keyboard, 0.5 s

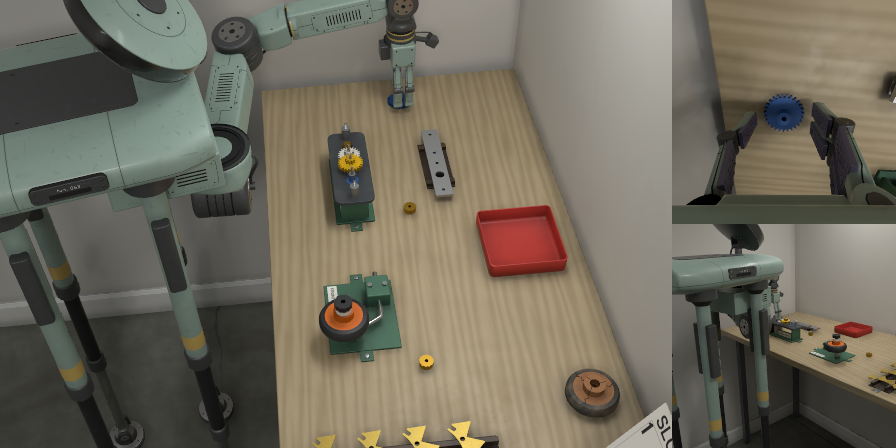R 93 1300 1663, 0 100 0, 14 0 -99, 69. Base. Camera 1337, -3 72 69, 100 4 0

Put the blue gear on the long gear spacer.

> f16
